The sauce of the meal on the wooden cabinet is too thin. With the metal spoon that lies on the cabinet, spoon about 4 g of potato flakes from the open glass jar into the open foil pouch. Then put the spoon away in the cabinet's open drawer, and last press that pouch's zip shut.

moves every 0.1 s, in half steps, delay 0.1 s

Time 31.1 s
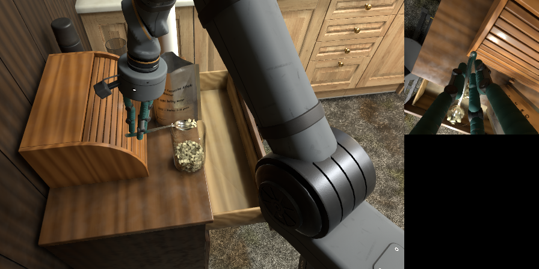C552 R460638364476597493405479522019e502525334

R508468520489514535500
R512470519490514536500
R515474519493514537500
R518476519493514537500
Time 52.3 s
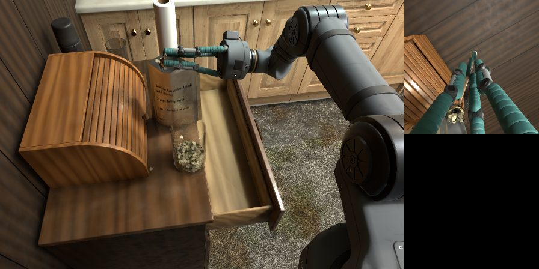C552 R481609398403479487523406477019e555578370

R524512505495504532500
R517508503495504524500
R510504502497502517500
hold
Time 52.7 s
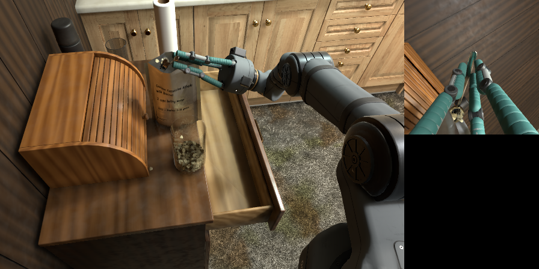C552 R486611399410457490544412480019e556599366

hold
hold
hold
R500500500
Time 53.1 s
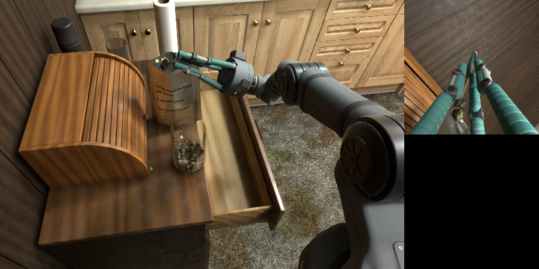C552 R487611399412454490547414480019e555603365

hold
hold
hold
hold
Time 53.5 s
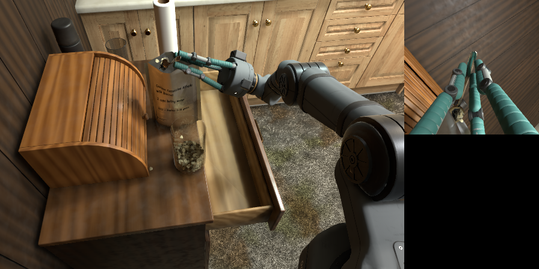C552 R487611399412454490547414480019e555603365

hold
hold
hold
hold
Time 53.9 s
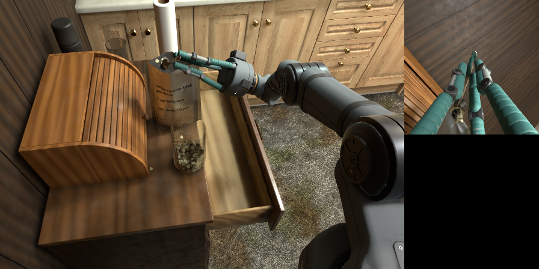C552 R487611399412454490547414480019e555603365

hold
hold
hold
hold
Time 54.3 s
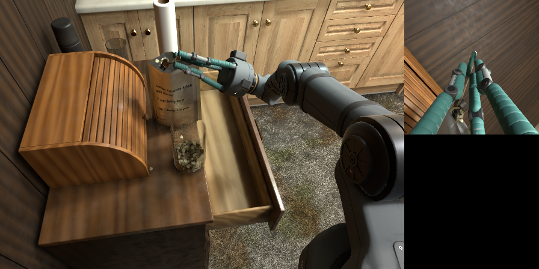C552 R487611399412454490547414480019e555603365

R499488501497498497500
R500474503495494491500
R499454501492488483500
R500440497489484477500
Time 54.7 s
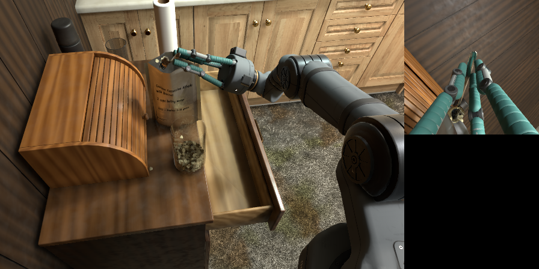C552 R487609399411457490545412483019e556598367

R500436486487480471500
R502442476485480470500
R503450465487480471500
R503458456485480473500
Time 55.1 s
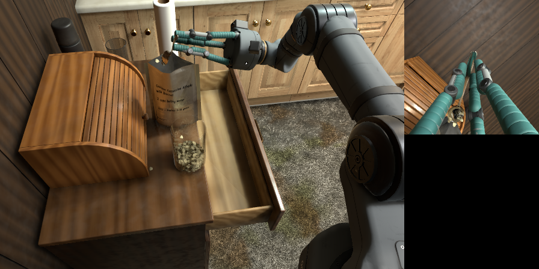C552 R487596396405474481527404497019e558571370

R503466445484480471500
R503474436484478471500
R505484432485478473500
R502496432485478473500
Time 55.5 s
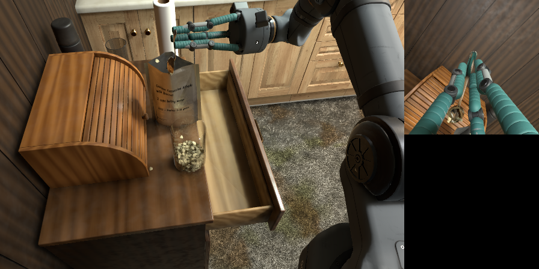C552 R488588385405493470504401511019e559551366

R498510436484478471500
R492524445484478471500
R487542457485480470500
R483558470485480470500
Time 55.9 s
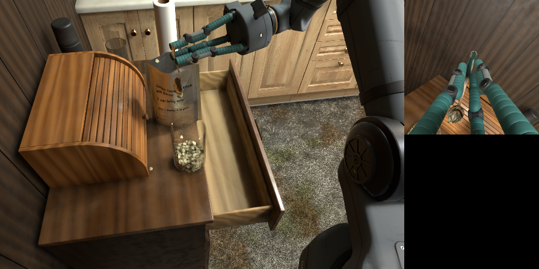C552 R488590371411509456480405522019e556542362

R478578485485480473500
R476594498487484477500
R486604505491492487500
R497604508494500500500
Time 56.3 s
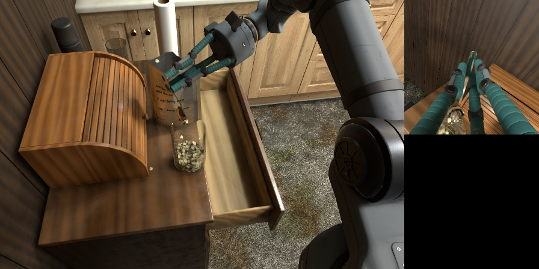C552 R483606367422520441457414527019e547552367

R504602510497502506500
R505596509498502504500
R505586509498504504500
R505578509497504506500
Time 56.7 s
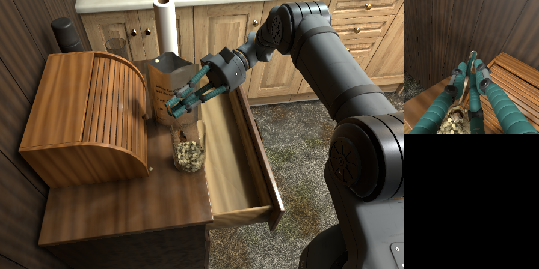C552 R483628368423517439457415530019e546576370

R507564507497502506500
R505550506
R504540504506502495500
R503532503513502485500
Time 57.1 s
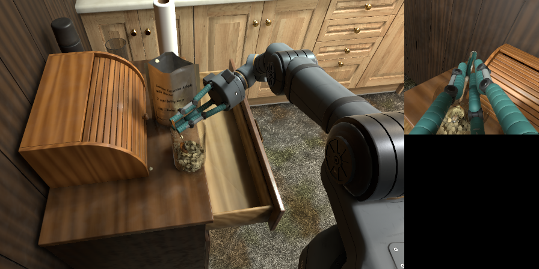C552 R484643370422513439460414533019e547599366

R504524504518500478500
R505518506519500477500e497418517
R505514506518500478500
R507510504513500482500
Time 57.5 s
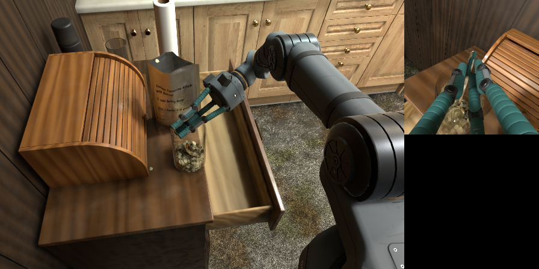C552 R485648370424530442449417523019e546587369

R504506502510500485500
R500500500509500489500
R497492500507498490500
R493484496507500490500
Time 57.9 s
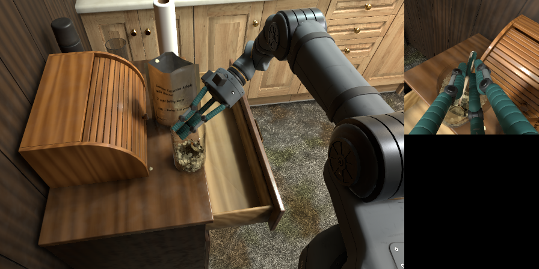C552 R486650371429544446439422516019e544574370

R485476490510500488500
R479472484513498482500
R474476478518498475500
R471482475522500471500
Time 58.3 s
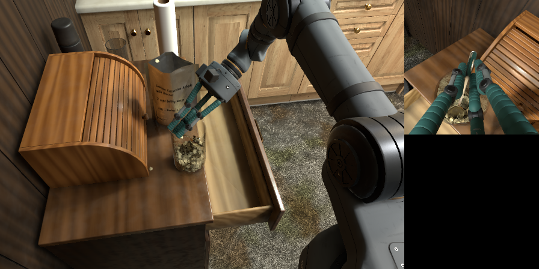C552 R483645369433554449433427511019e540561368

R470488474524500470500
R472492476522498468500
R471496478522498468500
R472502479524500470500
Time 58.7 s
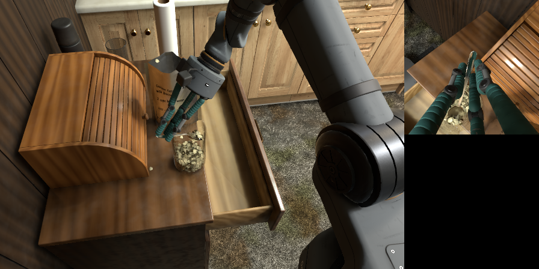C552 R476642363450578462416446499019e525537355

R474506478524500470500
R475510479524498467500
R475512482524498467500
R476514484524500470500
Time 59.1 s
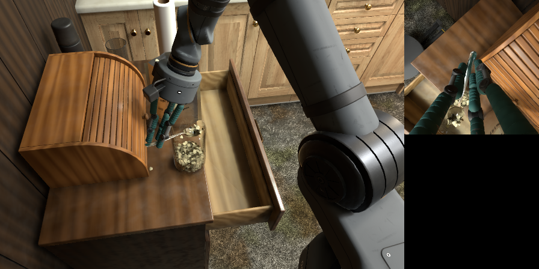C552 R471643359468591475407465491019e515531345

R481508485522500471500
R485500487522500471500
R490494493518500478500
R494492497512500486500
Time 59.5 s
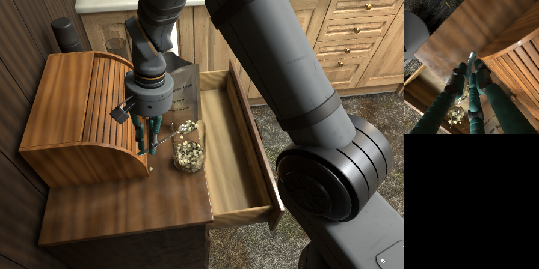C552 R466645355489599491402488487019e501527334

R500494500
hold
hold
hold
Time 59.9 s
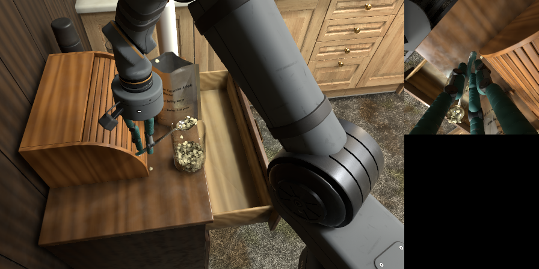C552 R465644355495600496401494486019e497526330

hold
hold
R501490504502500496500
R500476506503498494500
